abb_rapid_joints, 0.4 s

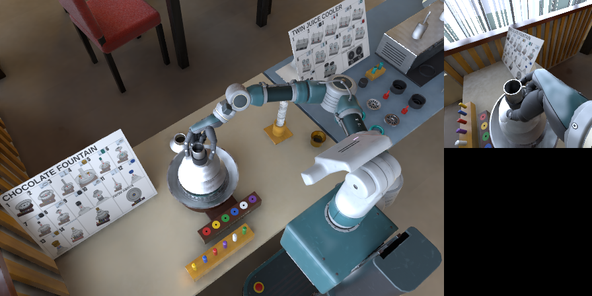R joints 81 33 -81 96 112 -46 23, 492 117 244, -50 50 -71, 71 70 0, 41, tips 16 8 124, 15 84 126, 7 44 66, -10 42 58, -22 41 53. Torso joints 607. Base. Camera -21 362 1222, 43 -28 -86, -59 -81 -3
MoveAbsJ [81.5,32.9,-80.8,96.2,112.0,-46.5,23.2], vmax, fine, tool0;
g_MoveTo 41.3;
Set_thumb [15.6,7.9,124.4];
Set_index [15.2,84.4,125.7];
Set_middle [6.6,44.0,66.1];
Set_ring [-10.4,42.2,58.3];
Set_little [-21.8,40.7,52.9];
Set_torso [607.2];
Set_base [0.0,0.0,0.0];

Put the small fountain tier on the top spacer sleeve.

MoveAbsJ [81.6,33.2,-79.7,94.7,113.5,-48.3,21.5], vmax, fine, tool0;
g_MoveTo 43.8;
Set_thumb [15.7,6.1,124.4];
Set_index [15.3,86.1,125.6];
Set_middle [6.6,44.0,73.2];
Set_ring [-10.4,40.7,64.3];
Set_little [-21.7,39.9,57.9];
Set_base [0.1,0.0,0.0];
